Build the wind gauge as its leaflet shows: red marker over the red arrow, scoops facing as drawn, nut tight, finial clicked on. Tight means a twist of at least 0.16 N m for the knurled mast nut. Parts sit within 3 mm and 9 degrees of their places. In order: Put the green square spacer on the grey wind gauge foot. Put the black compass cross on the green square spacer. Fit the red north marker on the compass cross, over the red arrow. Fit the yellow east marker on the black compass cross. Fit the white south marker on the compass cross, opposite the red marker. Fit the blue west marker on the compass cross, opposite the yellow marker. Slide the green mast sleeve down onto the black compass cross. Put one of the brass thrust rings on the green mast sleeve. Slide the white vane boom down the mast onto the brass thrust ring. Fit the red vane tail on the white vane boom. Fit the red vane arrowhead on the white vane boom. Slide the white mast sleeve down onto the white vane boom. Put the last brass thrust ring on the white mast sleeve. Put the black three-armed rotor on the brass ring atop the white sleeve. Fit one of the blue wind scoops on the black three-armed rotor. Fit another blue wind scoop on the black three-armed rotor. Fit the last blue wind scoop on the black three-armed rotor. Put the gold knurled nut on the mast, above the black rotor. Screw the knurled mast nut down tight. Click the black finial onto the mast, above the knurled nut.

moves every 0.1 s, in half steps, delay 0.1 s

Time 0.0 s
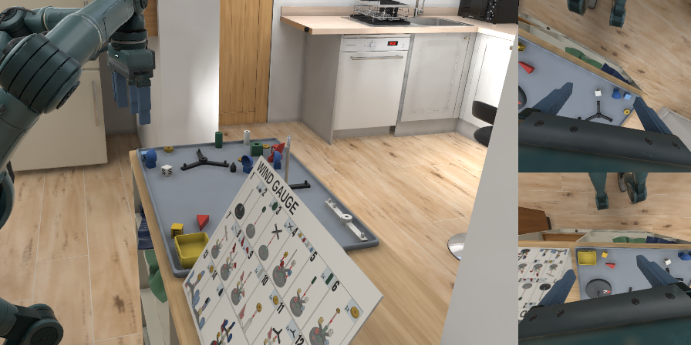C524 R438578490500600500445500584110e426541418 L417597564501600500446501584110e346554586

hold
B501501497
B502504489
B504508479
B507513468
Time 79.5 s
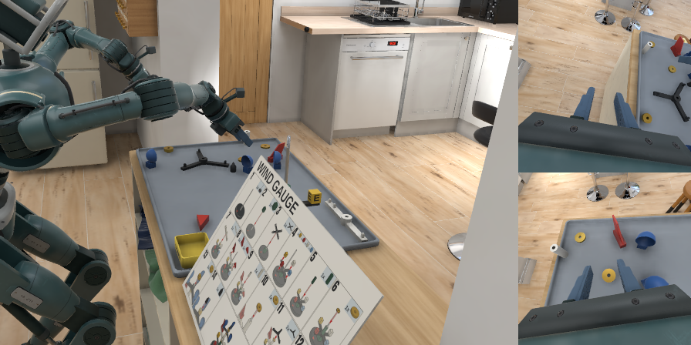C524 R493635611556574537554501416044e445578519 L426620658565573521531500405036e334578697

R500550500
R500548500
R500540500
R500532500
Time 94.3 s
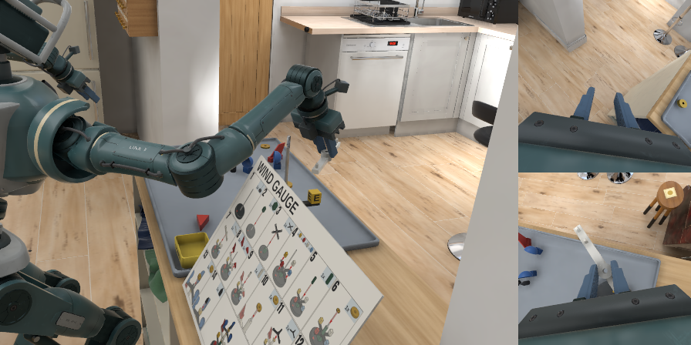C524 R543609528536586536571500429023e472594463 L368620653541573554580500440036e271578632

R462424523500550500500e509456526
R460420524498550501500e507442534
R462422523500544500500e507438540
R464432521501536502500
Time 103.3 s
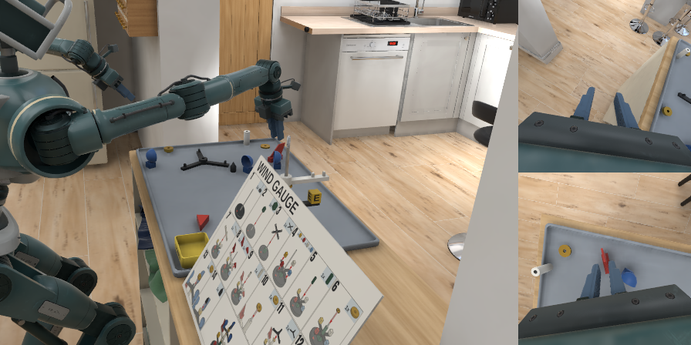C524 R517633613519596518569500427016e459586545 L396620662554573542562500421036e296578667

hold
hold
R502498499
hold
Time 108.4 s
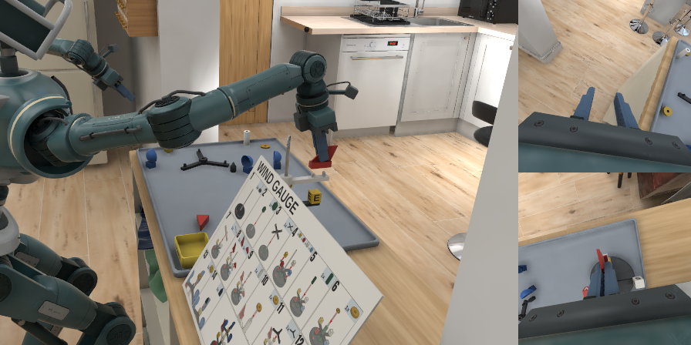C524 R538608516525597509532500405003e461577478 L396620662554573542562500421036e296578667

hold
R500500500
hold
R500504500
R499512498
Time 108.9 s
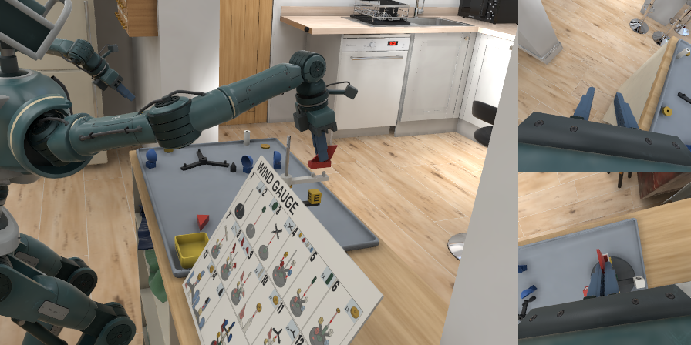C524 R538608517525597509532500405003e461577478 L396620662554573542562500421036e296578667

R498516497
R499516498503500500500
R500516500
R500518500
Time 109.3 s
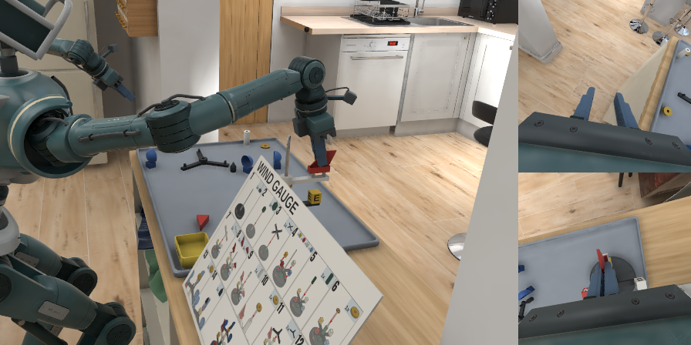C524 R538611516525597509532501405003e461578476 L396620662554573542562500421036e296578667

R500514500
R500508500
hold
hold
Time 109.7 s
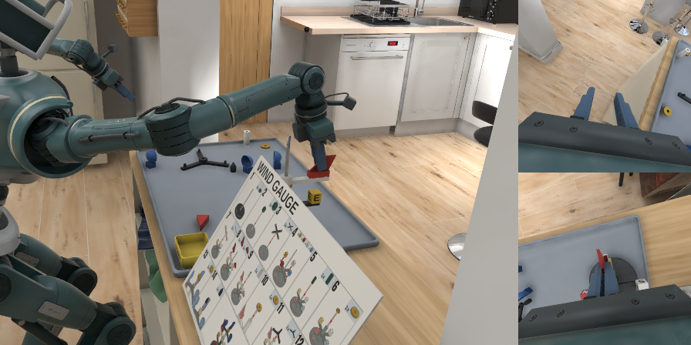C524 R538614516524596510532501405003e461580475 L396620662554573542562500421036e296578667

hold
R500498500500500500513
hold
hold
hold
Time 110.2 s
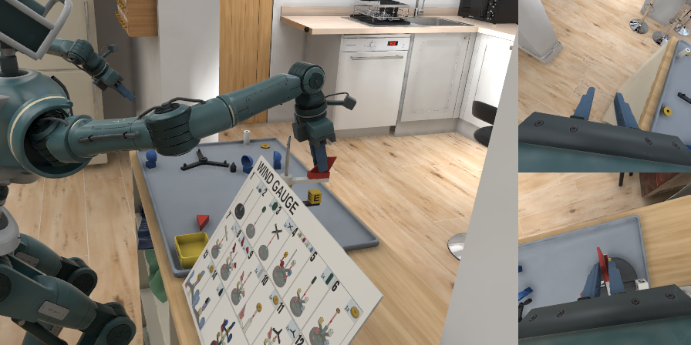C524 R538614516524596510532502405016e460580475 L396620662554573542562500421036e296578667

R500490500
R500474500499500498500
R494464505501498494500
R484464509503496490500
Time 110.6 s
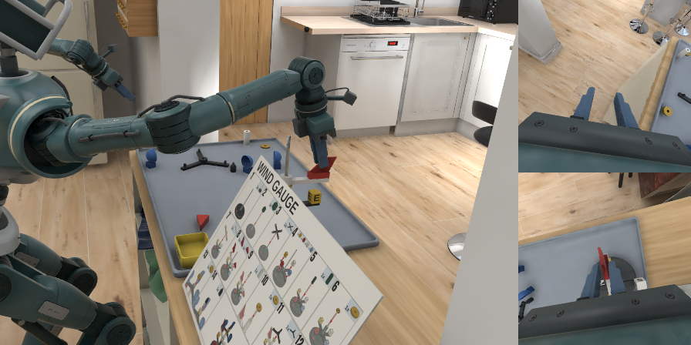C524 R537610516525596509532501405016e460579476 L396620662554573542562500421036e296578667

R463472517503496488500
R434480528505496486500
R414486538507494483500
R407490543509492481500
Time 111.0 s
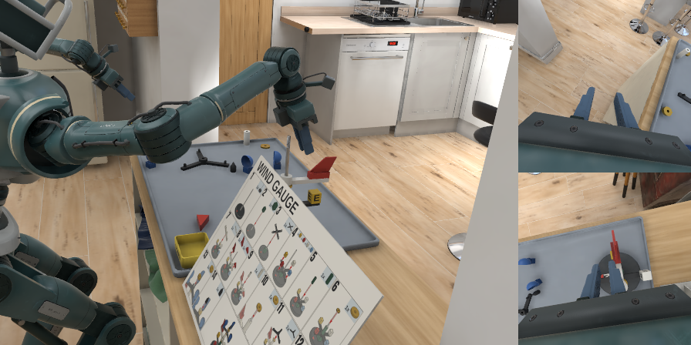C524 R527604521535593514535501406016e457580468 L396620662554573542562500421036e296578667

R406492544510490480500
R404492545509490479500
R401492545509490479500
R404492545510492480500
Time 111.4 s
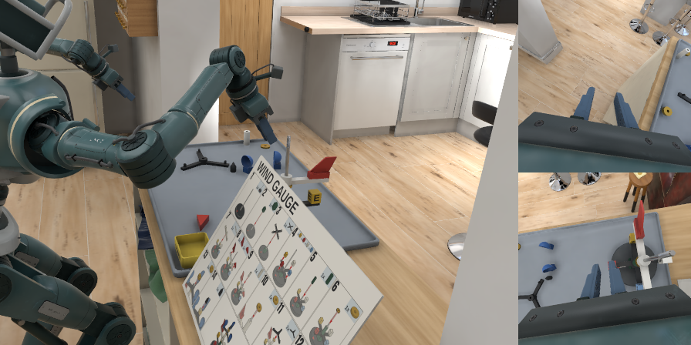C524 R506602530549584522541500409016e451587457 L396620662554573542562500421036e296578667

R409494541510492483500
R412494539508492484500
R428494533506494488500
R450496524504496495500e500486503
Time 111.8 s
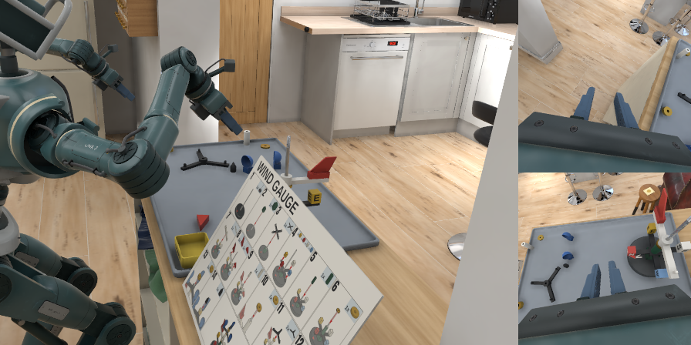C524 R486601539558575531546500411016e448590454 L396620662554573542562500421036e296578667

R471498514502498499500
hold
R498502501
hold
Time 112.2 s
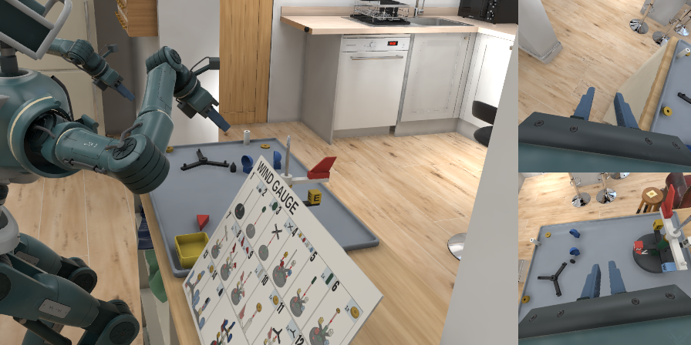C524 R481600541559574532547500412016e448589454 L396620662554573542562500421036e296578667

hold
B499497497
B497491486
B495483472
B492477461
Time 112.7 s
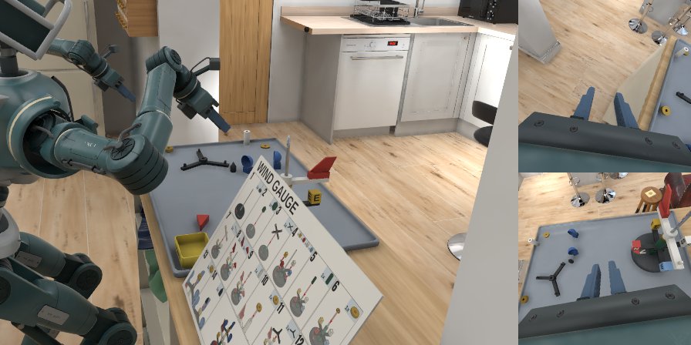C524 R481600538560574531546500411016e447588451 L398620660554573541560500420036e299578667

B491474457
B492475460
B494481468
B497489482
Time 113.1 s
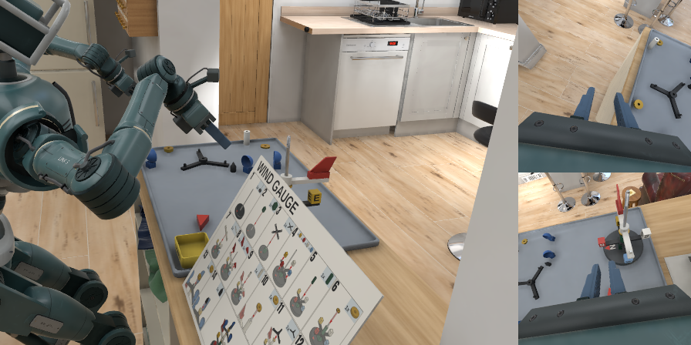C524 R483600511563574524535500406016e439589429 L415620642559573534550500414036e318578661

B499495491
B499492487
B498484474
B496477462
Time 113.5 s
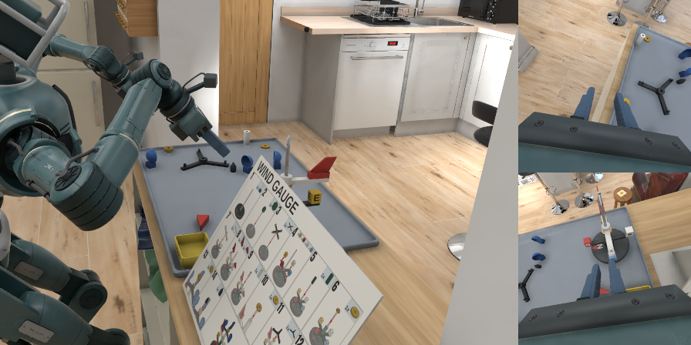C524 R483600501564574520530500405016e435589421 L422620636560574531546500411036e325578658

B496473456
B496474458
B497479467
B498488480
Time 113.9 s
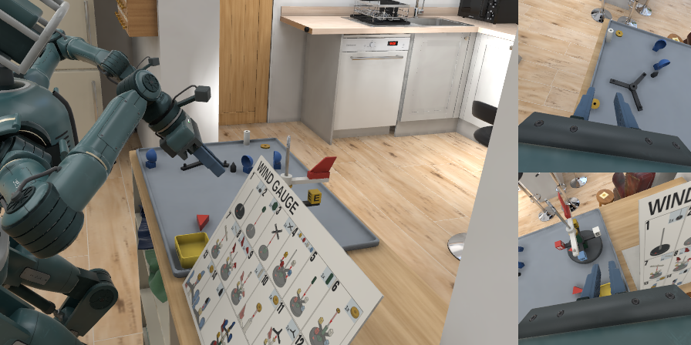C524 R482600474566574513518500402016e425589401 L438620615564573523535500406036e345578651

B500495490
B500493489
B501485477
B501477464
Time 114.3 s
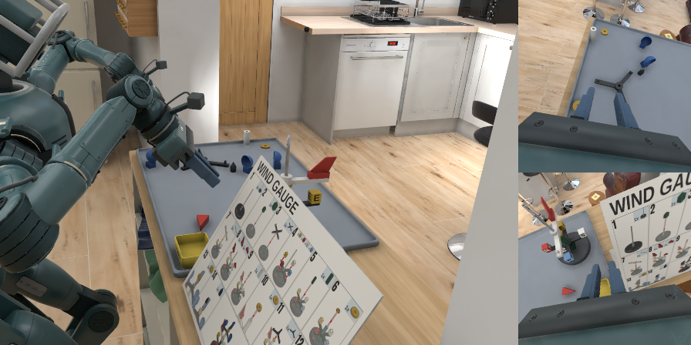C524 R481600465567574509514500401016e420589394 L443620608565574520530500405036e352578647

B501473458
B500473458
B500478465
B500486477
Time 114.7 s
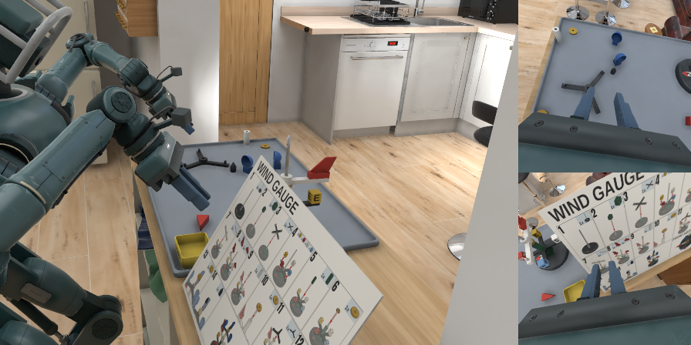C524 R478600440567574502502500400016e409589377 L457620586567573513519500402036e371578636

B501494489
B502494489
B503487478
B504479465
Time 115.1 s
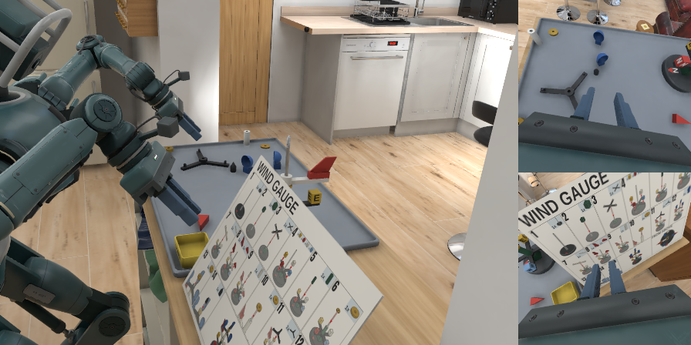C524 R475600430567574498497500400016e403589370 L462620577567573509514500401036e379578631

B505474457
B506473457
B505477464
B503485475
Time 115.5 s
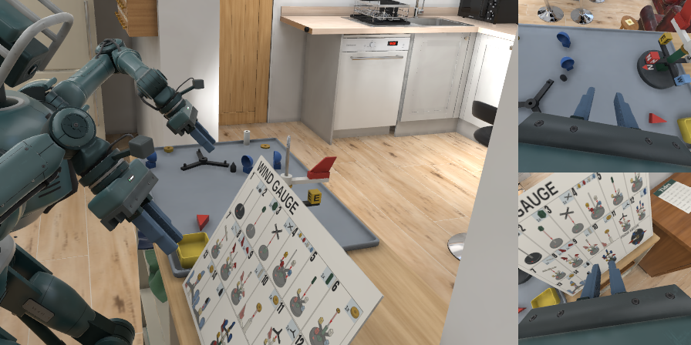C524 R470600406567574490485500401016e391589356 L474620554568573501502500400036e398578618

hold
hold
hold
hold
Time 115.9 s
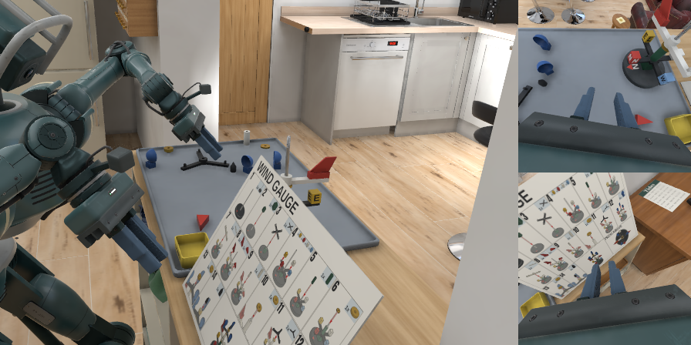C524 R467600398566574487481500402016e386589352 L478620545568573498497500400036e405578613

hold
hold
L497508482501500504526
L492518459501500512500
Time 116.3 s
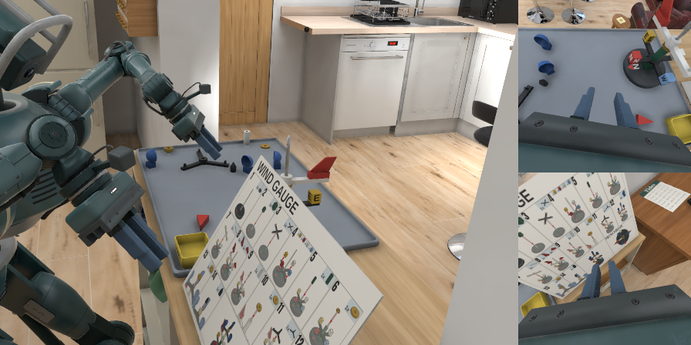C524 R467600398566574487481500402016e386589352 L478620546568573498497500400036e404578613

L489530434499500523500
L486536416499498533500e581442428
L483540409500498537500e587446412
L480540408501500539500e583464410
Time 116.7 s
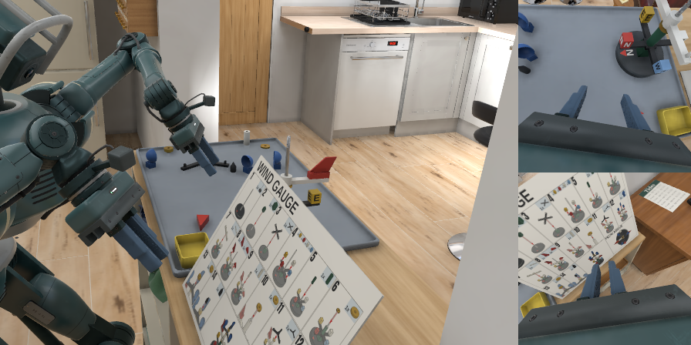C524 R467600398566574487481500402016e386589352 L475626532555584499498499400062e418568602

L481538413501500536500e575480416
L484532423500500530500e560494426
L489524444499500518500e541500448
L494514465498500511500e524502468
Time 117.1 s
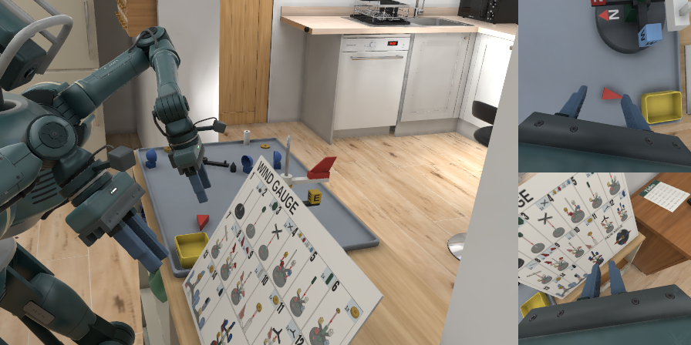C524 R467600398566574487480500402016e386588352 L472634513531595500499500400062e434563584

L497506482
hold
hold
hold
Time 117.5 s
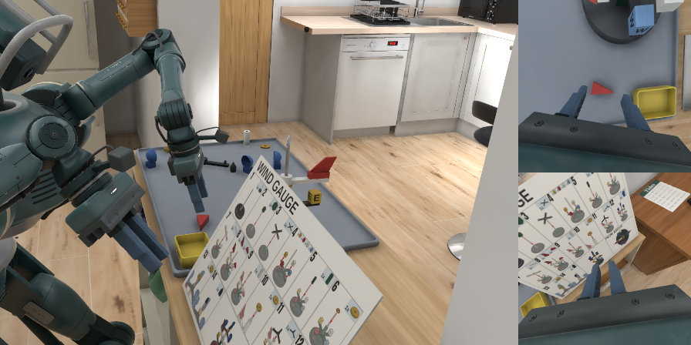C524 R467600398566574487481500402016e386589352 L471636508526596499499499400062e437563579

hold
L500520500
L498540501
L498548501
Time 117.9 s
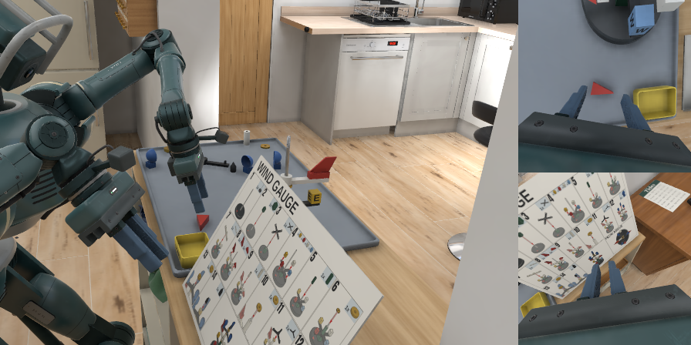C524 R467600398566574487481500402016e386588352 L471637508527596499499499400062e438564579

L500548500
L500540500
L500532500500500500460
L500516500500500500460
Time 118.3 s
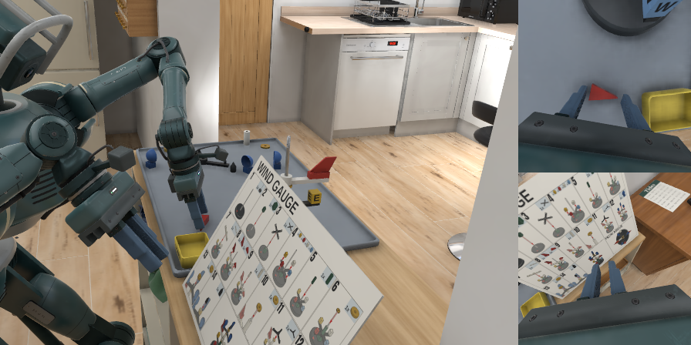C524 R467600398566574487481500402016e386588352 L471647508527596499499499400062e441568578

L500504500500500500460
L500500500500500500460
L500500500500500500490
L500500500500500500490
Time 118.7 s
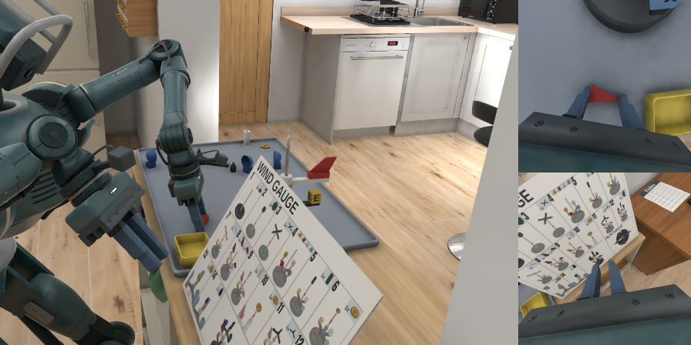C524 R467600398566574487481500402016e386588352 L471650508526596499499499400049e442569578

L500496500500502500490
L500480500500504500500
L500462500500508500500
L500456500500516500500e482480513
L502456499500524500500
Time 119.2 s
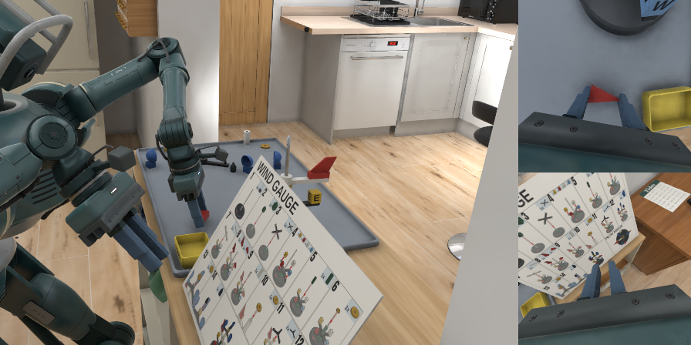C524 R467600398566574487481500402016e386588352 L471645508527596498495499400049e440568579

L506452495497534500500
L512450493498542501500
L521446492498548501500
L529440489498550501500
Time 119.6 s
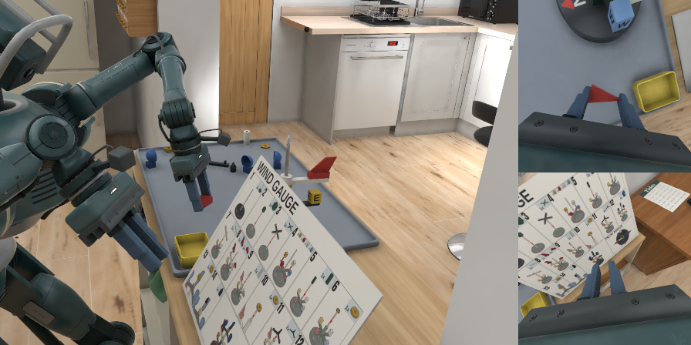C524 R467600398566574487481500402016e386588352 L472635508525596491471498404049e437566583

L532442489498546501500
L533450491500540500500
L535452490499540498500
L536450489498542501500
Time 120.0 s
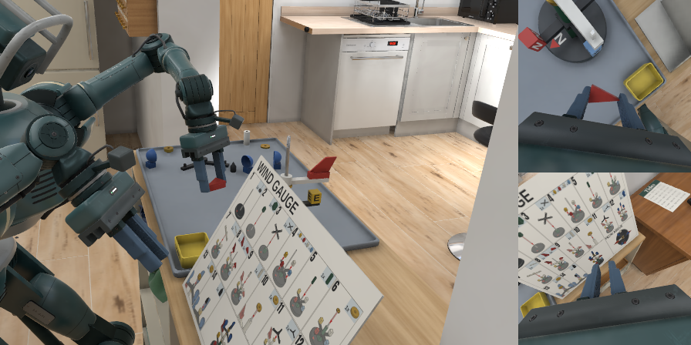C524 R467600398566574487481500402016e386588352 L478622505520596482441497420049e436566584

L542452489498546501500
L547458486500550500500
L545472487500548500500
L543484488498544501500
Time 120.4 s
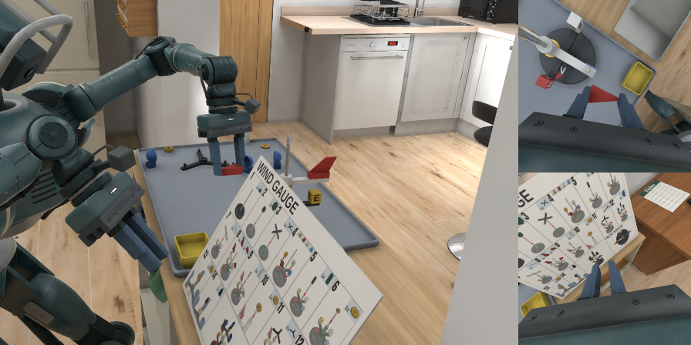C524 R467600398566574487481500402016e386588352 L487612503512596476417496445049e440568579

L536496491498532501500e518506470
L525504494500522500500
L513504498
L504502499
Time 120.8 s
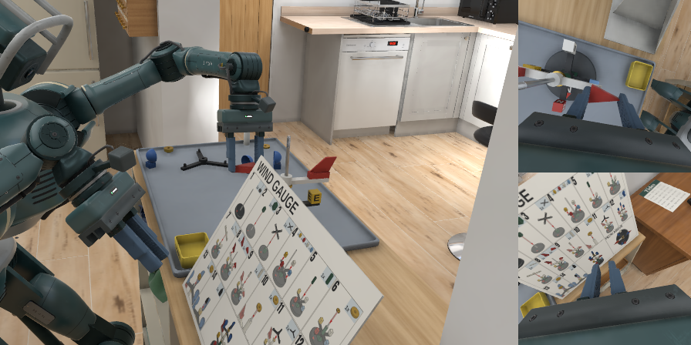C524 R467600398566574487481500402016e386589352 L495610501504596473406495468049e445570572

hold
hold
L502508499499500498500
L502516499
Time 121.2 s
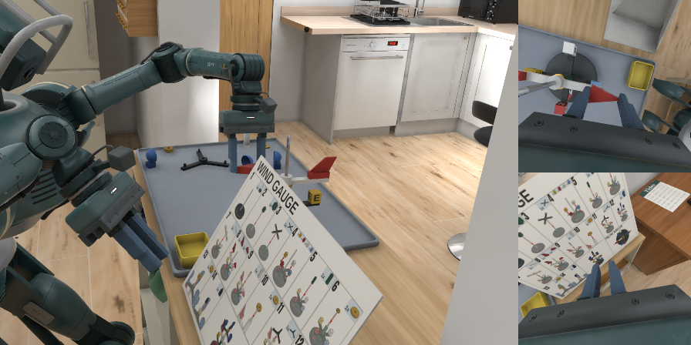C524 R467600398566574487481500402016e386589352 L496611501505596473405496468049e445570572

L501518502499500498500
L501516502
L500518500
L500518500
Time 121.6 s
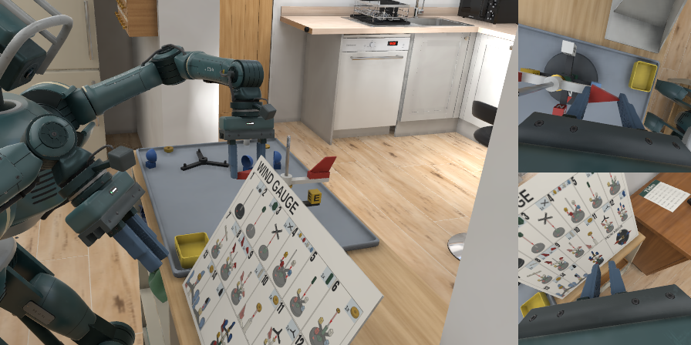C524 R467600398566574487481500402016e386589352 L496615501506596472405496469049e445572573

hold
hold
L500500500
hold
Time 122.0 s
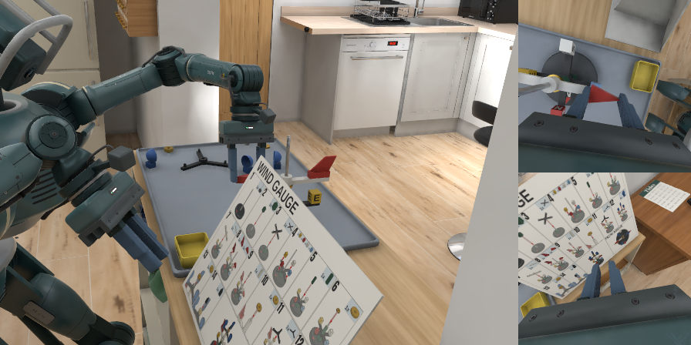C524 R467600398566574487481500402016e386589352 L496616501505596472405496469049e445573574

L500500500500500500513
hold
hold
hold
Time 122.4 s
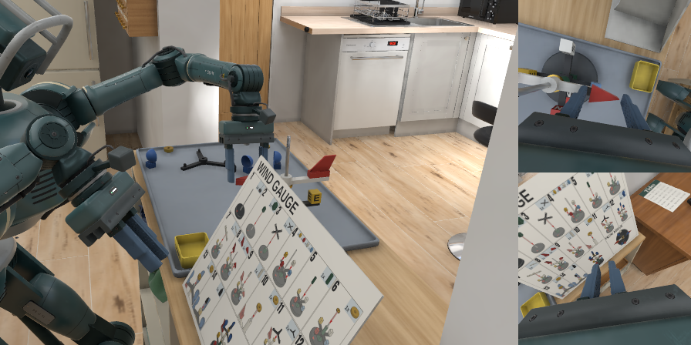C524 R467600398566574487481500402016e386589352 L496616501505596472405496469062e445573574

L500500503
L495494516500498500500
L491490531499496498470
L491488539499492498500
L494492546497486500500
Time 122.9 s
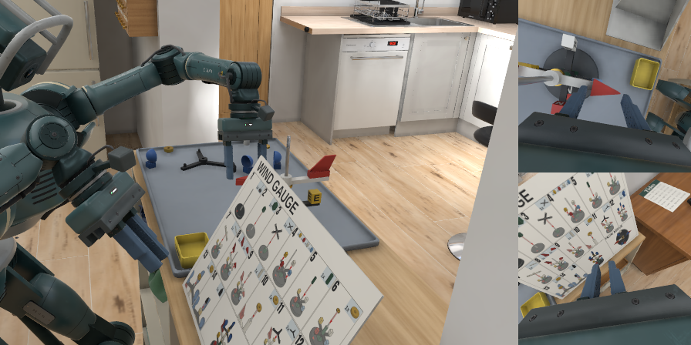C524 R467600398566574487481500402016e386589352 L495615504506596472406497467061e444572577

L495500568496482498500
L497506591495478496500
L499510604492474496500
L502512605492470496500e439518572
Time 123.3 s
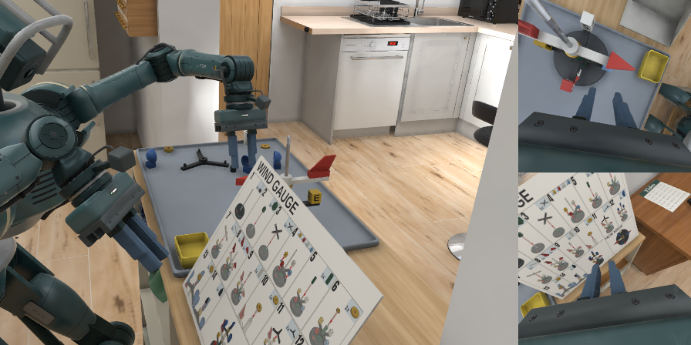C524 R467600398566574487481500402016e386589352 L494615519512595470411497455032e436575589

L502512605494466495500
L504510604493464493500
L504512608491462491500
L504514608493460490500
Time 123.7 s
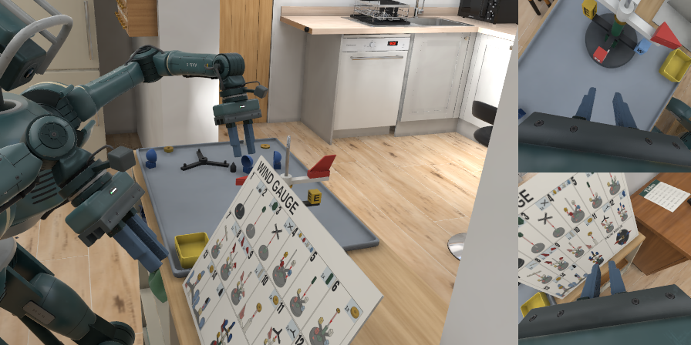C524 R467600398566574487481500402016e386589352 L494617542524592469425497434032e422580604

L503512609494460492500
L504512608495458489500
L504512608495458489500
L503512609496458488500
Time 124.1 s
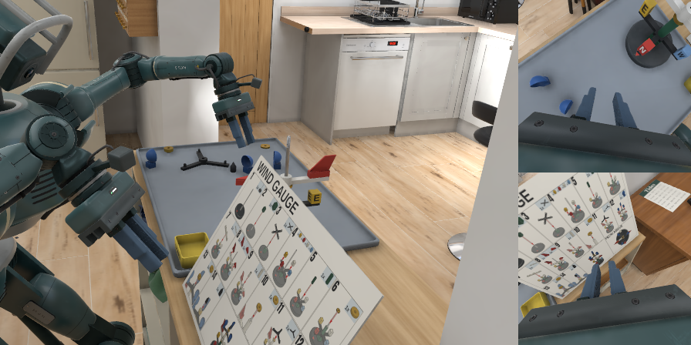C524 R467600398566574487481500402016e386589352 L495620566540588474448498415032e408587614

L504512611497458490500
L504512611499458488500
L503510609499460488500
L502510612499462488500
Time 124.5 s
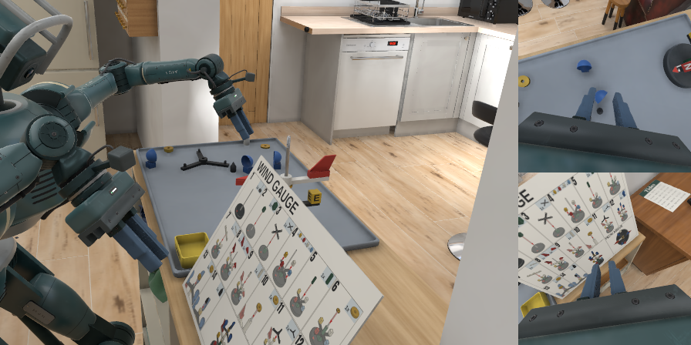C524 R467600398566574487481500402016e386589352 L496623590553583486477499403032e396594618

L501512613502462489500
L501512610502464489500
L500510612502466489500
L500512612503468490500
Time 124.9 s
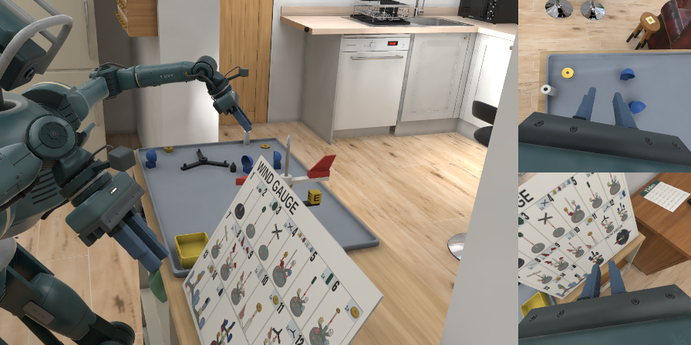C524 R467600398566574487481500402016e386589352 L496625615562578502505499400032e389597620

L499512604503472493500
L498512593503476493500
L499506567504484495500
L500502544502490496500
